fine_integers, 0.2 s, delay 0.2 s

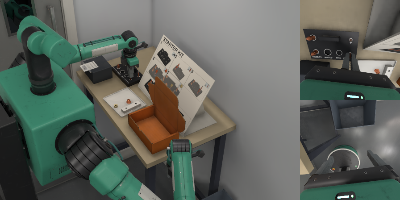R 460 -198 4, 0 0 -100, 0 -100 0, 110. L 654 475 53, 0 0 -100, -13 -99 0, 5. Base. Camera -272 -1095 1436, 42 63 -65, 83 -56 0
45987,-19777,425,31409,-2,-29,11000,65355,47533,5298,-31344,2080,3,548,0,0,0

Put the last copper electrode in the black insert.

45998,-19782,415,31413,-3,-14,11000,65340,47535,4139,-31368,1948,39,2048,5,-15,3
